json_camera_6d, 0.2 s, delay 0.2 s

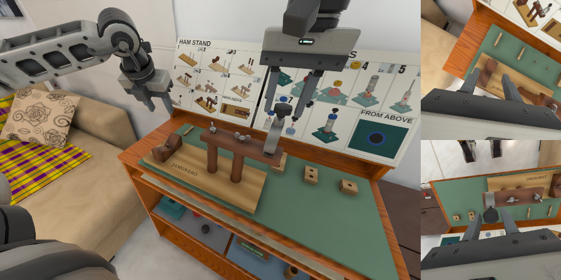R 136 -61 291, 0 78 63, -93 -23 29, 42. L -147 -95 465, 8 46 88, 98 14 -16, 50. Base. Camera 426, 0 -78 -62
{"right": {"position": [0.136, -0.061, 0.291], "rotation": [-0.366, 0.582, -0.726, -0.931, -0.227, 0.287], "gripper": 0.042}, "left": {"position": [-0.147, -0.095, 0.465], "rotation": [0.198, -0.874, 0.443, 0.977, 0.141, -0.159], "gripper": 0.050}, "base": [0.000, 0.000, 0.000]}

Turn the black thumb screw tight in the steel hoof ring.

{"right": {"position": [0.136, -0.061, 0.291], "rotation": [0.249, 0.606, -0.755, -0.968, 0.156, -0.194], "gripper": 0.042}, "left": {"position": [-0.148, -0.095, 0.465], "rotation": [0.198, -0.874, 0.443, 0.977, 0.141, -0.159], "gripper": 0.050}, "base": [0.000, 0.000, 0.000]}
